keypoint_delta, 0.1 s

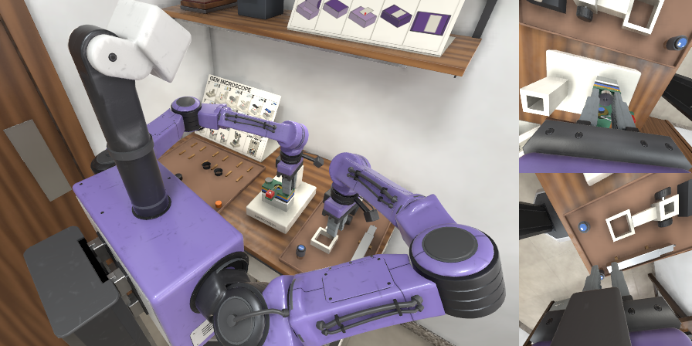R 209 640 525, 0 100 0, 72 0 70, 22. L 98 674 728, 1 100 1, -51 1 -86, 25. Base. Camera 812, 0 64 77, 100 0 0

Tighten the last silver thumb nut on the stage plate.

R512498505485499481503502518 L500500500492500487508500513 B500500500
